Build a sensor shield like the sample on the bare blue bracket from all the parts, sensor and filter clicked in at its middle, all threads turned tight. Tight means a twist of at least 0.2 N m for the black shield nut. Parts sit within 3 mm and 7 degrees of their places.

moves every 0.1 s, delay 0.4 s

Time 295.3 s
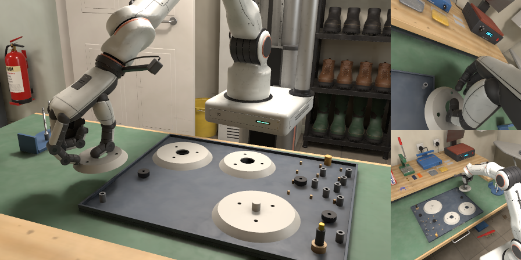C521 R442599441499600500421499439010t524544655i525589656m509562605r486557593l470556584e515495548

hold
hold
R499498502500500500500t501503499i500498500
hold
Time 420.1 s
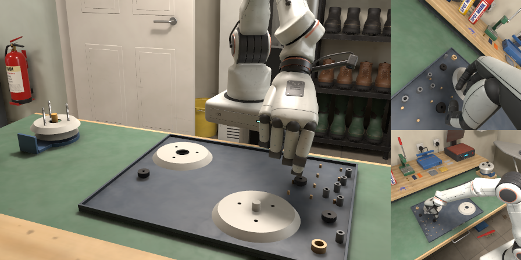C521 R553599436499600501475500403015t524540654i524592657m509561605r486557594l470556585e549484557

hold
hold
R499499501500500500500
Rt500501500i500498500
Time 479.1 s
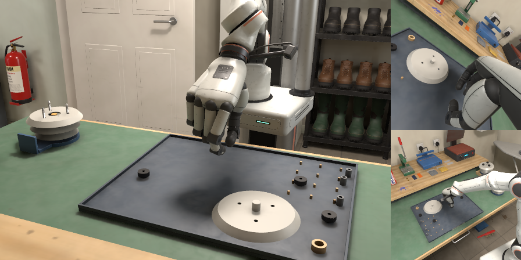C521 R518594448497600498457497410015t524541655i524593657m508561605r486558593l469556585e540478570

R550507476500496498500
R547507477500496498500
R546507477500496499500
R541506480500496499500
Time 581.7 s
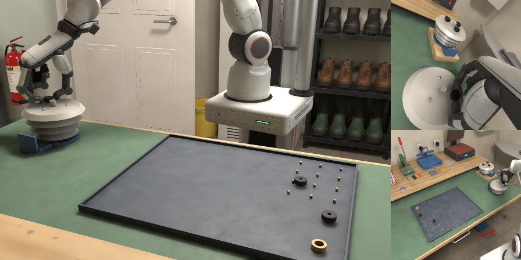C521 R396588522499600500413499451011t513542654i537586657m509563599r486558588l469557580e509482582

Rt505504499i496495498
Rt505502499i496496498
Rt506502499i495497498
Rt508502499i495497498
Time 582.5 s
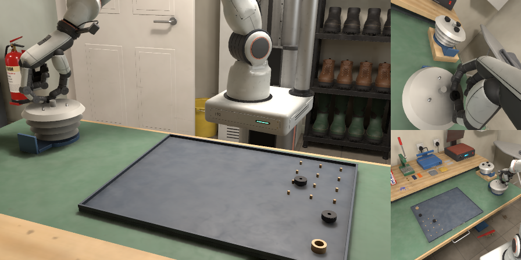C521 R396588522499600500413499451003t514548655i535582657m509563599r486558588l469557580e509482582

hold
Rt504499499i499501499
Rt503496499i499505499
Rt501496499
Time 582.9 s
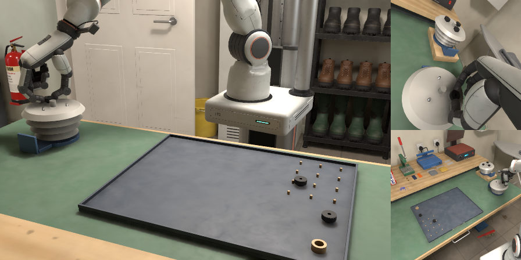C521 R396588522499600500413499451008t522544655i526584658m509563599r486558588l469557580e509482582

Rt495497500i503503500
Rt489501500i510499500
Rt485505500i514495500
Rt487506500i513494500
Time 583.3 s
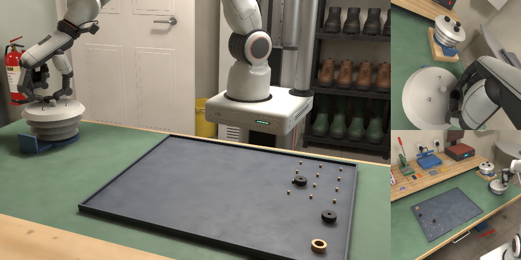C521 R396588522499600500413499451013t526540654i525588657m509563599r486558588l469557580e509482582

Rt493507500i505493500
Rt501507500i499493499
Rt505508499i495492498
Rt506506499i495494498
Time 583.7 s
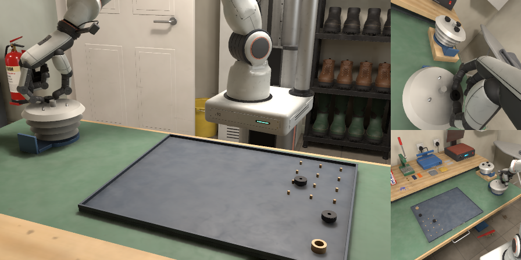C521 R396588522499600500413499451009t511544654i539585657m509563599r486558588l469557580e509482582

Rt505504499
Rt506502499i496496498
R501500501t507502498i495497497
Rt509502498i494497497
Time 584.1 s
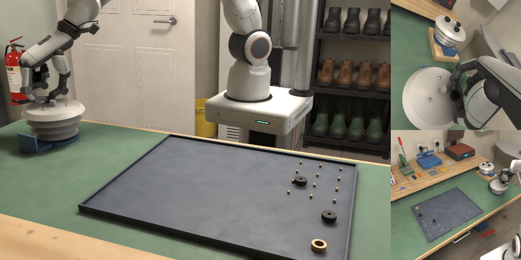C521 R396588522499600500413499451000t511550654i538580657m509563599r486558588l469557580e509482582

Rt510502498i493497497
Rt510503498i493496497
Rt509504498i494495497
Rt508505498i497495498
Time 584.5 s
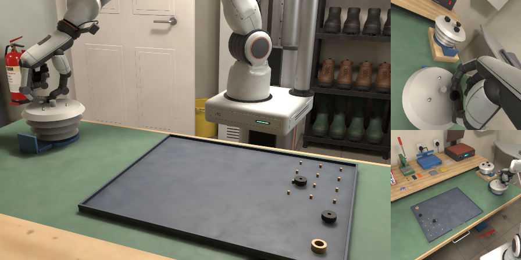C521 R396588522499600500413499451004t515547654i534582657m509563599r486558588l469557580e509482582

Rt504500500i498500500
Rt503497500i499503500
Rt502496500i499505500
Rt499497499i502503499
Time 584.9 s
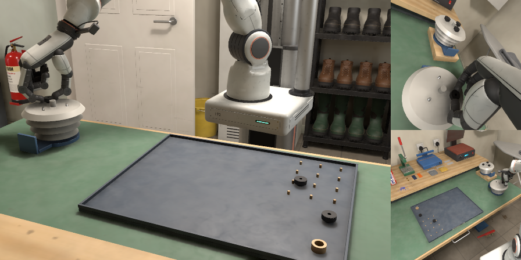C521 R396589522499600500413499451008t523544655i526585657m509563599r486558588l469557580e509482582

Rt491499500i507501500
Rt485503500i513497500
Rt485506500i514494500
Rt491507500i508493500
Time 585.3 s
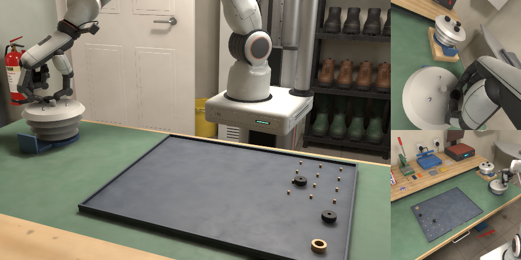C521 R396589522499600500413499451014t526540654i525589657m509563599r486558588l469557580e509482582

Rt499507500i501493499
Rt504508499i496492498
Rt505508498i495493497
Rt505504499i496495498
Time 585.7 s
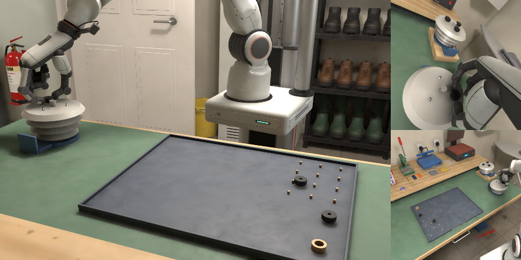C521 R396589522499600500413499451007t509545654i541584657m509563599r486558588l469557580e509482582

Rt506503499i496496498
Rt507502499i495496498
Rt508502498i494497497
Rt509502498i493497497
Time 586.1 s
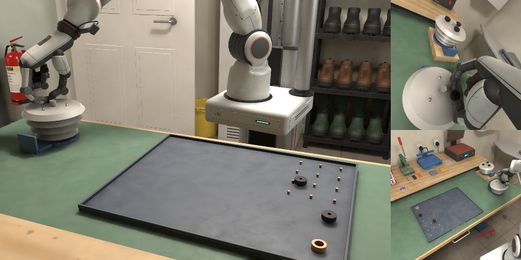C521 R396589522499600500413499451001t511549654i538581657m509563599r486558588l469557580e509482582

Rt510503498i493496497
Rt510504498i494495497
Rt509505498
hold
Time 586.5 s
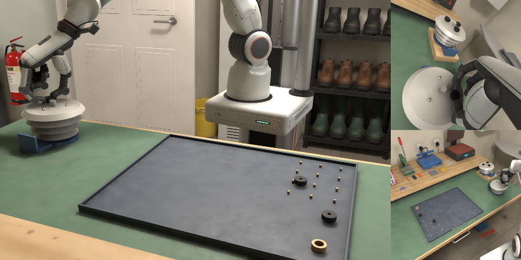C521 R396589522499600500413499451006t516546655i533584658m509563599r486558588l469557580e509482582

Rt503498500i499501500
Rt502495500i499504500
Rt500496499
Rt494498499i505502499
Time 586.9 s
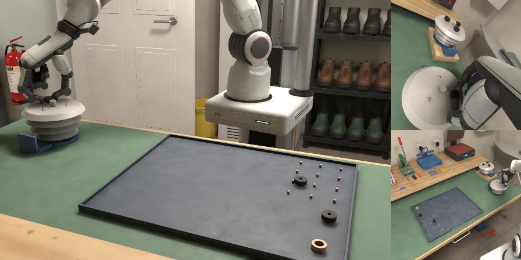C521 R395589522499600500413499451008t524544655i526585657m509563599r486558588l469557580e509482582

Rt487502500i511499500
Rt485505500i515495500
Rt489507500i511494500
Rt496507500i504493499
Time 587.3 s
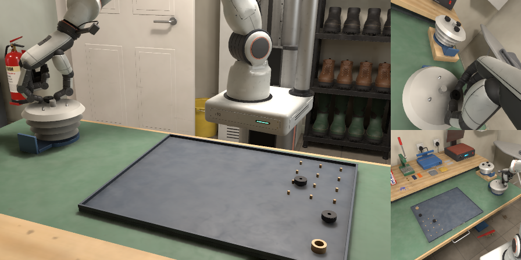C521 R396589522499600500413499451014t524540654i526589657m509563599r486558588l469557580e509482582

Rt502507499i498493498
Rt505508499i495492498
Rt505505499i495494498
Rt505504499
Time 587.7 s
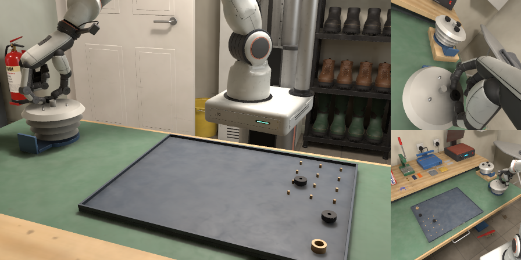C521 R396589522499600500413499451005t509546654i541583657m509563599r486558588l469557580e509482582

Rt507503498i495496497
Rt508502498i494496497
Rt509502498i493497497
Rt509503498i493496497
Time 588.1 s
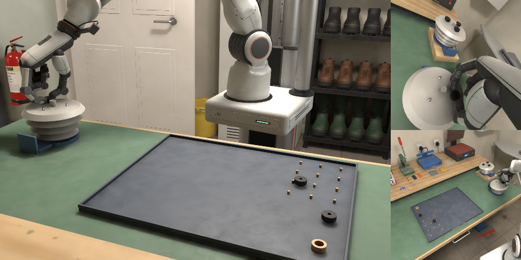C521 R396588522499600500413499451001t511549655i538581658m509563599r486558588l469557580e509482582

Rt509504498i494495497
Rt508505498i495495497
Rt507505498
Rt503499500i498500500
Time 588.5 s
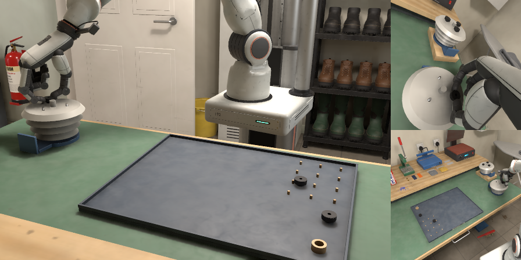C521 R396589522499600500413499451006t518545655i531584658m509563599r486558588l469557580e509482582

Rt502496500i499504500
Rt501495500i499504500
Rt497496499i503503499
Rt490500500i509500500
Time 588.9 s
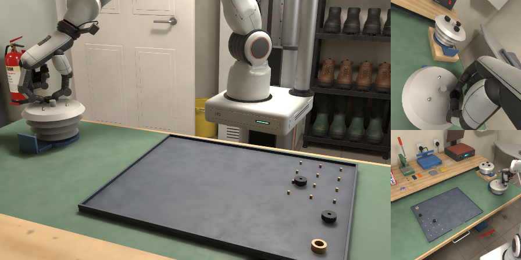C521 R396589522499600500413499451008t525544655i525585657m509563599r486558588l469557580e509482582

Rt485504500i514496500
Rt486506500i513494500
Rt493507499i507493499
Rt500507499i500493498
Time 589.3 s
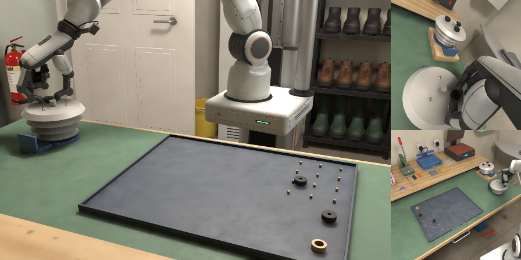C521 R396589522499600500413499451015t522539654i529589657m509563599r486558588l469557580e509482582

Rt504508499i495492498
Rt506506499
hold
Rt506503499i496496498
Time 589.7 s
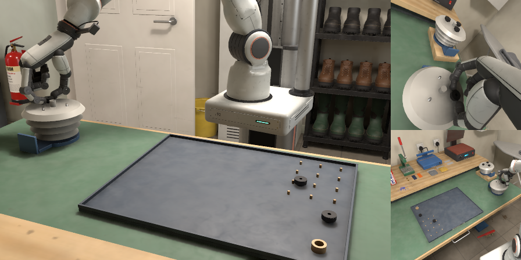C521 R396589522499600500413499451003t509547654i541581656m509563599r486558588l469557580e509482582

Rt506502499i494497498
Rt508502498i493497497
Rt509502498i493497497
Rt509503498i494496497
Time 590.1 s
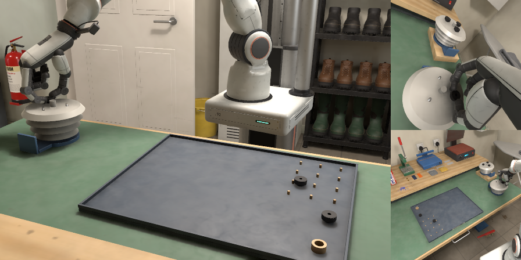C521 R396588522499600500413499451001t512549654i538580657m509563599r486558588l469557580e509482582

Rt509504498i495496497
Rt508505498
R501499500t505499500i498500500
Rt503497500i499502500
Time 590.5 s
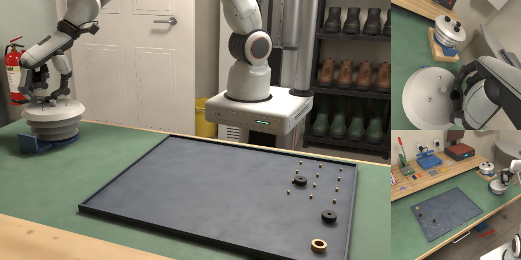C521 R396589522499600500413499451007t519545654i530584657m509563599r486558588l469557580e509482582

Rt502495500i499505500
Rt498496500i500504500
Rt492498500i506502500
Rt486503500i512497500
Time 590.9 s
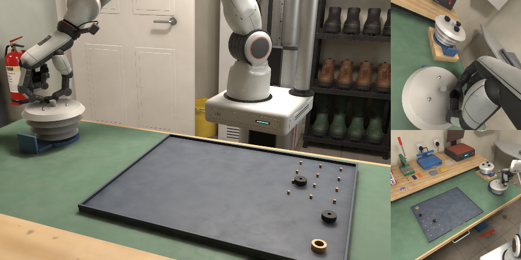C521 R396589522499600500413499451010t526543655i526586657m509563599r486558588l469557580e509482582

Rt485506500i514494500
Rt489507500i509493500
Rt497507500i502493499
Rt503508499i497493498
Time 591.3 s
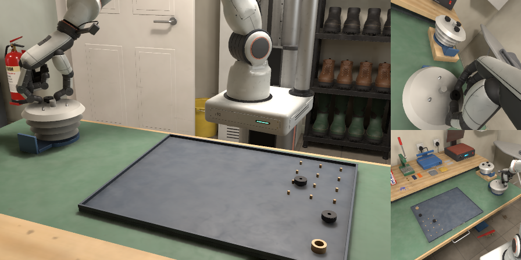C521 R396589522499600500413499451014t518540655i532589657m509563599r486558588l469557580e509482582

Rt506508498i496493497
Rt505504499i496495498
Rt505503499i496496498
Rt506502499i495497498
